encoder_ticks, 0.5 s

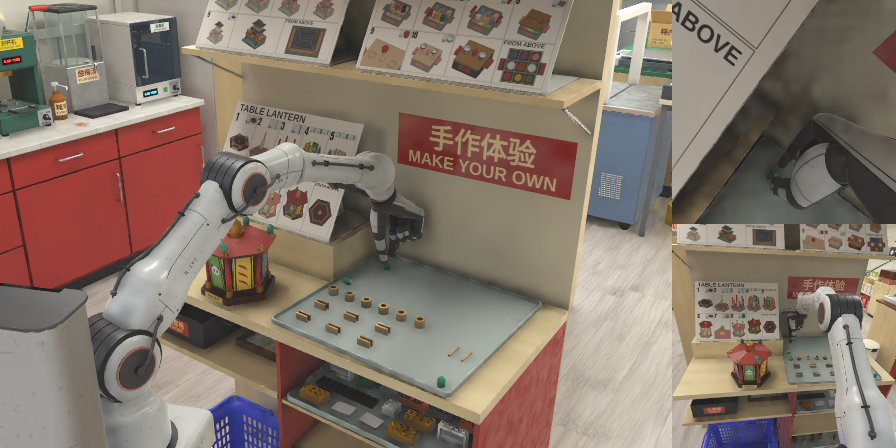R joints 27 46 61 -4 43 -22, 802 -334 53, -1 1 -100, 94 -35 -1, 6, tips 21 47 176, 22 86 178, 9 62 106, -14 57 94, -30 55 85. Torso joints 453. Base. Camera -814 -572 831, 90 21 -39, 22 -97 0
2354,2570,2746,2000,2535,1802,6,21,47,176,22,86,178,9,62,106,-14,57,94,-30,55,85,453,0,0,2048

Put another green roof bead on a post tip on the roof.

2351,2580,2751,2004,2518,1808,7,22,46,176,22,87,178,9,62,106,-14,57,94,-30,56,85,453,0,0,2048
